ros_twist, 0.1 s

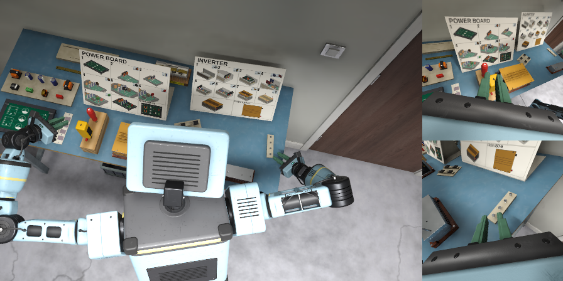R 320 -505 62, 69 43 -58, 54 -84 1, 21. L 509 403 319, 52 -63 -57, -77 -63 0, 13. Base. Camera -147 -10 1738, 33 -11 -94, -15 -99 6

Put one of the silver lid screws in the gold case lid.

right_twist: {linear: {x: 0.094, y: 0.062, z: -0.053}, angular: {x: 0.00, y: 0.00, z: 0.00}}
right_gripper: {position: 0.021}
left_twist: {linear: {x: 0.000, y: 0.000, z: 0.000}, angular: {x: 0.00, y: 0.00, z: 0.00}}
left_gripper: {position: 0.013}
cmd_vel: {linear: {x: 0.000, y: 0.000}, angular: {z: 0.00}}
